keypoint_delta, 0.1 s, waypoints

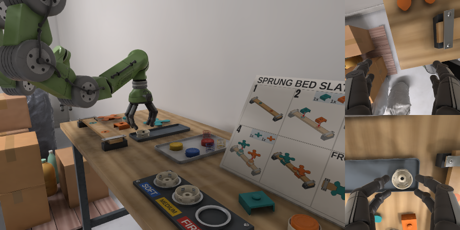R -134 292 1045, 0 100 -1, -85 0 -53, 54, tips 19 -35 146, 18 35 146, -18 35 147, -18 -35 146. L -547 259 1325, 0 100 0, 31 0 -95, 126, tips 18 74 147, 18 -74 147, -18 -74 147, -18 74 147. Base. Camera 347, -1 24 97, 100 3 0

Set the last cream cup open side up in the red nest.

R500502499504499504497499500t500499500i500501500m500500500r500499500 L500500500502500501498499499 B500500500
